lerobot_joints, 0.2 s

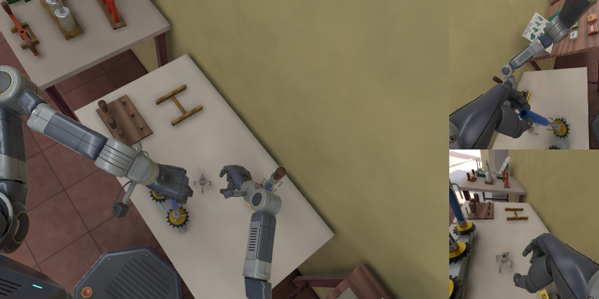R joints 36 52 -71 69 80 -59 -13, 550 -67 885, -26 33 -91, 78 62 0, 25, tips 15 19 124, 15 74 125, 7 44 74, -10 40 66, -22 39 60. L joints 36 97 -82 117 85 -59 23, 377 -6 1085, 2 -1 -100, -46 89 -2, 13, tips 15 -32 124, 24 -60 125, 6 -61 125, -10 -43 56, -22 -42 51. Torso joints 620. Base. Camera 232 -172 1946, 37 15 -92, 59 -80 10
{"right_j1.pos": 35.7, "right_j2.pos": 52.2, "right_j3.pos": -71.3, "right_j4.pos": 68.6, "right_j5.pos": 80.4, "right_j6.pos": -59.2, "right_j7.pos": -12.7, "right_grip.pos": 26, "right_thumb_x.pos": 14.8, "right_thumb_y.pos": 19.1, "right_thumb_z.pos": 124.3, "right_index_x.pos": 15.2, "right_index_y.pos": 74.5, "right_index_z.pos": 125.0, "right_middle_x.pos": 6.6, "right_middle_y.pos": 43.8, "right_middle_z.pos": 73.9, "right_ring_x.pos": -10.0, "right_ring_y.pos": 40.0, "right_ring_z.pos": 65.7, "right_little_x.pos": -21.7, "right_little_y.pos": 38.9, "right_little_z.pos": 60.0, "left_j1.pos": 36.3, "left_j2.pos": 96.8, "left_j3.pos": -81.5, "left_j4.pos": 117.4, "left_j5.pos": 85.3, "left_j6.pos": -59.0, "left_j7.pos": 23.0, "left_grip.pos": 14, "left_thumb_x.pos": 15.2, "left_thumb_y.pos": -31.9, "left_thumb_z.pos": 124.1, "left_index_x.pos": 23.7, "left_index_y.pos": -60.0, "left_index_z.pos": 125.0, "left_middle_x.pos": 5.6, "left_middle_y.pos": -60.7, "left_middle_z.pos": 125.3, "left_ring_x.pos": -9.9, "left_ring_y.pos": -43.2, "left_ring_z.pos": 56.1, "left_little_x.pos": -21.8, "left_little_y.pos": -41.6, "left_little_z.pos": 51.0, "t1.pos": 619.6, "forward.pos": 0.0, "left.pos": 0.0, "turn_left.pos": 0.0}

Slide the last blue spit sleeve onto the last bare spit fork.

{"right_j1.pos": 35.7, "right_j2.pos": 52.2, "right_j3.pos": -71.3, "right_j4.pos": 68.5, "right_j5.pos": 80.4, "right_j6.pos": -59.2, "right_j7.pos": -12.7, "right_grip.pos": 26, "right_thumb_x.pos": 14.8, "right_thumb_y.pos": 19.2, "right_thumb_z.pos": 124.3, "right_index_x.pos": 15.2, "right_index_y.pos": 74.5, "right_index_z.pos": 125.0, "right_middle_x.pos": 6.6, "right_middle_y.pos": 43.9, "right_middle_z.pos": 73.5, "right_ring_x.pos": -10.0, "right_ring_y.pos": 40.0, "right_ring_z.pos": 65.8, "right_little_x.pos": -21.5, "right_little_y.pos": 38.9, "right_little_z.pos": 60.0, "left_j1.pos": 36.2, "left_j2.pos": 95.1, "left_j3.pos": -83.8, "left_j4.pos": 117.7, "left_j5.pos": 82.5, "left_j6.pos": -57.8, "left_j7.pos": 23.4, "left_grip.pos": 0, "left_thumb_x.pos": 15.7, "left_thumb_y.pos": -48.0, "left_thumb_z.pos": 119.1, "left_index_x.pos": 22.1, "left_index_y.pos": -52.2, "left_index_z.pos": 122.3, "left_middle_x.pos": 5.6, "left_middle_y.pos": -51.8, "left_middle_z.pos": 121.3, "left_ring_x.pos": -10.1, "left_ring_y.pos": -43.1, "left_ring_z.pos": 55.8, "left_little_x.pos": -21.3, "left_little_y.pos": -41.5, "left_little_z.pos": 51.3, "t1.pos": 619.6, "forward.pos": 0.1, "left.pos": 0.1, "turn_left.pos": 0.0}
